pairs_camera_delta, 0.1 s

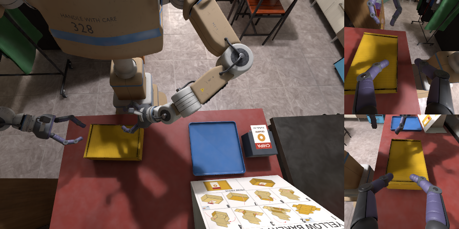R -375 72 659, 76 25 60, -1 93 -37, 37, tips 0 -27 146, 0 26 146. L -195 17 671, -81 10 57, 1 -98 19, 58, tips 0 38 146, 0 -37 147. Base. Camera 800, 5 -37 -93

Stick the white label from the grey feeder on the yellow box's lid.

R: position x=+3 y=+1 z=+0 rotation rx=+0.0 ry=-0.1 rz=+0.0 thumb thumb_x=+0 thumb_y=+0 thumb_z=-1 index index_x=+0 index_y=+1 index_z=+0 | L: position x=+3 y=+1 z=+1 rotation rx=+0.1 ry=-0.2 rz=+0.1 grip=-1 thumb thumb_x=+0 thumb_y=-1 thumb_z=+0 index index_x=+0 index_y=+0 index_z=+0 | base forward=+9 left=+41 turn_left=-0.1
